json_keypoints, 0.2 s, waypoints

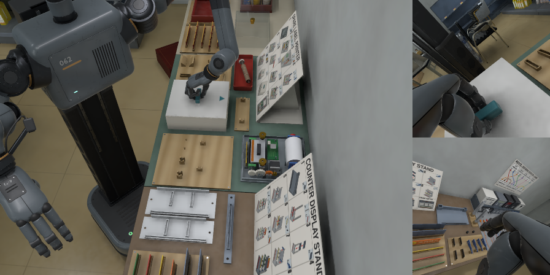R 538 -319 476, 0 0 -100, 100 0 0, 96, tips 17 -13 122, 29 106 123, 6 107 125, -18 107 121. L 152 368 99, 0 0 -100, 72 69 0, 13, tips 17 -32 123, 25 -61 124, 6 -62 124, -13 -41 65. Base. Camera 1017 -272 1125, -50 39 -77, 65 76 -5
{"right": {"points": [538.3, -319.2, 596.5, 480.3, -319.2, 476.5, 596.3, -319.1, 476.5], "thumb": [16.8, -12.7, 121.9], "index": [29.1, 106.0, 123.5], "middle": [5.6, 107.0, 124.6], "ring": [-18.0, 106.8, 121.1]}, "left": {"points": [151.8, 368.2, 219.1, 163.7, 379.7, 99.1, 140.0, 356.9, 99.1], "thumb": [16.9, -32.3, 123.1], "index": [24.8, -61.4, 124.3], "middle": [5.6, -61.9, 123.8], "ring": [-13.2, -40.6, 65.3]}, "base": [0.0, 0.0, 0.000]}

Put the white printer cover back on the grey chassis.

{"right": {"points": [538.5, -319.0, 596.5, 480.5, -319.1, 476.5, 596.5, -319.0, 476.5]}, "left": {"points": [151.2, 368.6, 234.5, 158.1, 375.3, 114.5, 143.7, 361.4, 114.6], "thumb": [21.9, -66.8, 106.4], "index": [22.8, -41.5, 116.3], "middle": [5.6, -45.5, 115.9], "ring": [-13.2, -40.6, 62.4]}}
